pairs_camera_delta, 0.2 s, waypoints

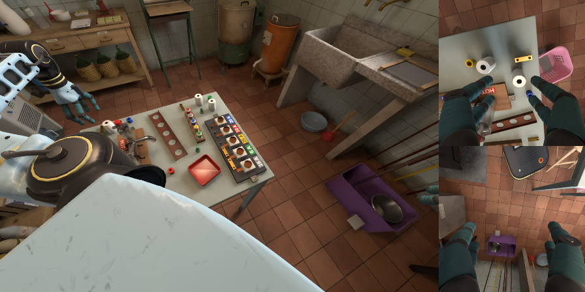R 456 142 259, 0 54 84, -54 -70 46, 112, tips 19 -66 131, 19 66 131, -19 66 131, -19 -66 131. L -519 -125 582, 1 56 83, -22 -81 55, 59, tips 19 37 131, 19 -38 131, -19 -37 131, -19 37 131. Base. Head 35 57. Camera 549, 0 -54 -84

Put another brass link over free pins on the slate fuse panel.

R: position x=+0 y=+0 z=+0 | L: position x=-44 y=+16 z=+45 rotation rx=+0.5 ry=-4.7 rz=-5.9 grip=+1 thumb thumb_x=+0 thumb_y=+0 thumb_z=+0 index index_x=+0 index_y=+0 index_z=+1 middle middle_x=+0 middle_y=+0 middle_z=+1 ring ring_x=+0 ring_y=+0 ring_z=+0
